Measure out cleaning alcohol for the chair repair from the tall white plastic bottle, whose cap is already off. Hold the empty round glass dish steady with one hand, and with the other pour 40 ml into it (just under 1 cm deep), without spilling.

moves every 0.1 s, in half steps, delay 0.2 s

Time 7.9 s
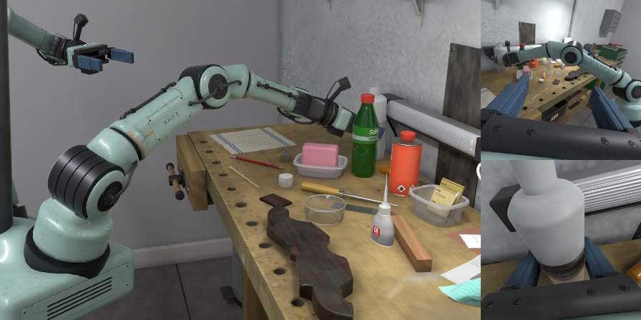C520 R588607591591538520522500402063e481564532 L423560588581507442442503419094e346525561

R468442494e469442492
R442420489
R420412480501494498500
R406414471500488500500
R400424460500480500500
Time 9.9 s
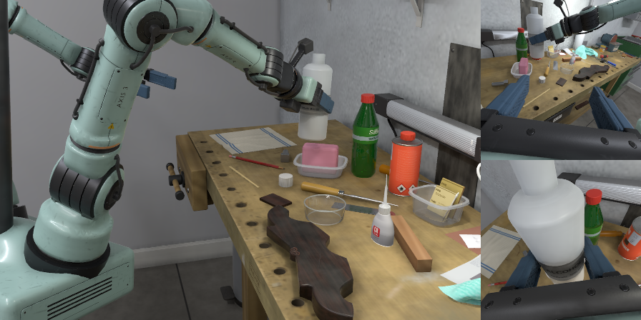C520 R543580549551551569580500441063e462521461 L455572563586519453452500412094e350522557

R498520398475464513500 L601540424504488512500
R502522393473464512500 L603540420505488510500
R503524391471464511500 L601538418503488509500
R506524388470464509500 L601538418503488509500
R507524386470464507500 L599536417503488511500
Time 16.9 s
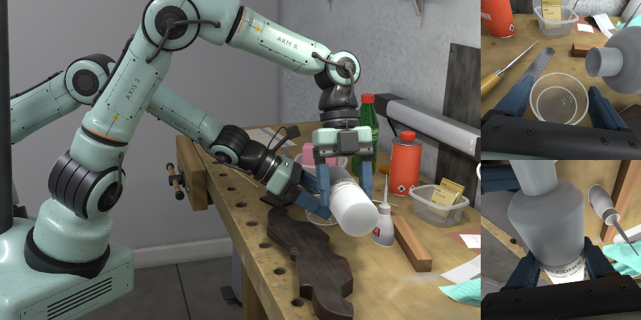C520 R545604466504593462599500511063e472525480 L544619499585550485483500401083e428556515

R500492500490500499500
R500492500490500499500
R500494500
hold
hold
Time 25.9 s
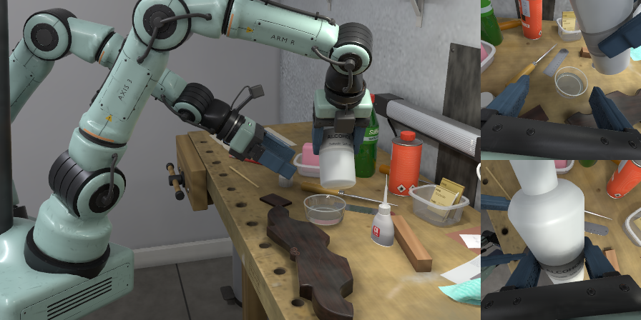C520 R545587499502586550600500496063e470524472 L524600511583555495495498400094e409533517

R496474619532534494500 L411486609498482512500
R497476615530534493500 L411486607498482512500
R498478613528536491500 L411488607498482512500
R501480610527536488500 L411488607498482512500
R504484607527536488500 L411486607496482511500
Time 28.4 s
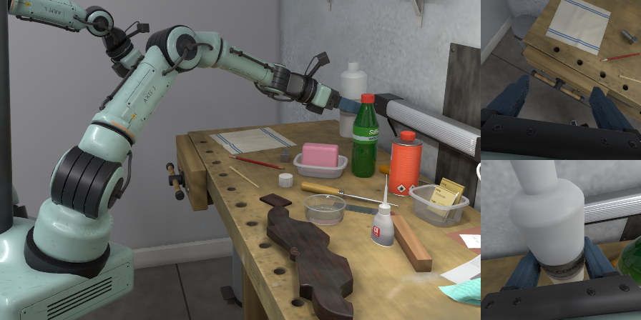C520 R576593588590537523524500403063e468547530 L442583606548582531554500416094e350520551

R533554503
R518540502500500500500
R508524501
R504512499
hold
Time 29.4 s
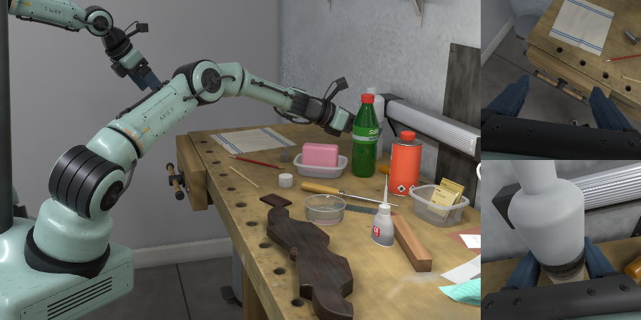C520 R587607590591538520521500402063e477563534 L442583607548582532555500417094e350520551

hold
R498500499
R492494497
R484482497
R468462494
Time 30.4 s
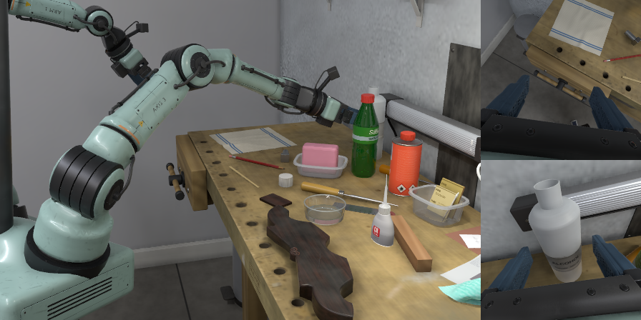C520 R579598589591537520522500402094e471552532 L442583607548582532555500417094e350520551

R436422483
R453444489
R475470494
R488486498
hold
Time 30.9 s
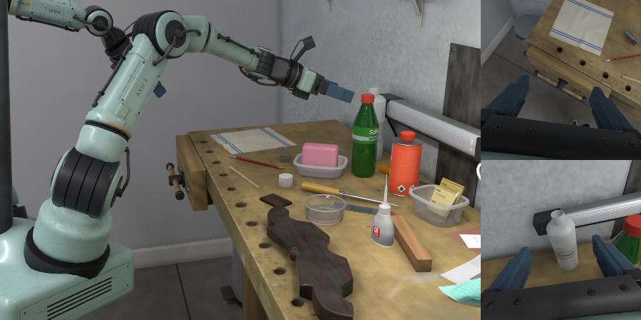C520 R564580585591537520522500402094e461536523 L442583607548582532555500417094e350520551

hold
hold
hold
hold
hold
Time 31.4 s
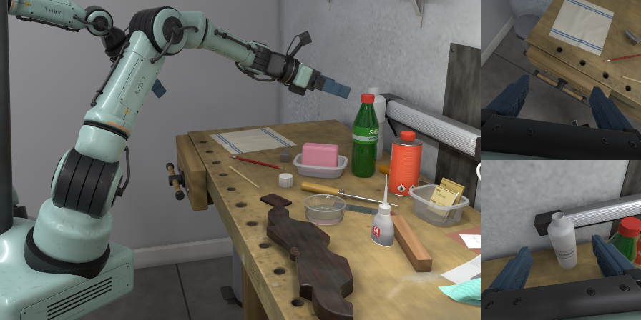C520 R562578585591538520521500402094e460534521 L442583607548582532555500417094e350520551

hold
hold
hold
hold
hold
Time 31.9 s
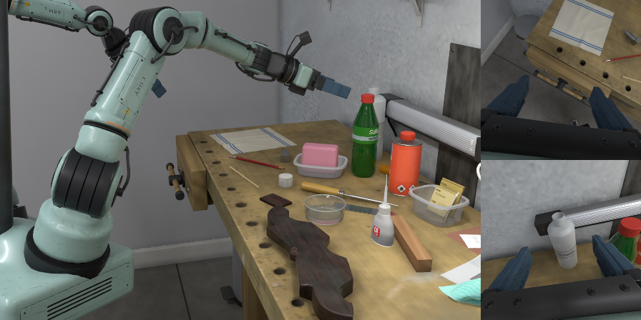C520 R562578585591538520521500402094e460535521 L442583607548582532555500417094e350520551

hold
hold
hold
hold
hold
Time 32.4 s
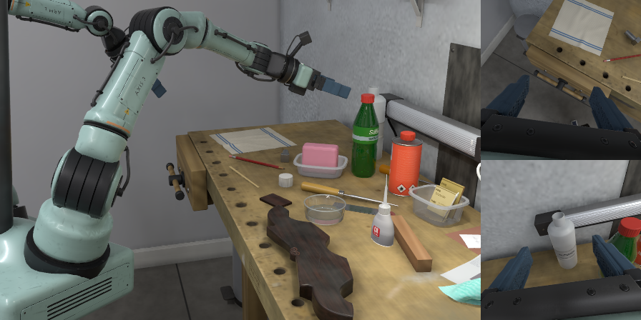C520 R562578585591538520521500402094e460535521 L442583607548582532555500417094e350520551

hold
hold
hold
hold
hold
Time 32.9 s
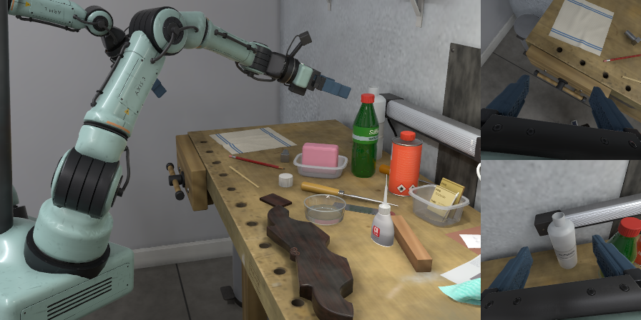C520 R562578585591538520521500402094e460535521 L442583607548582532555500417094e350520551

done
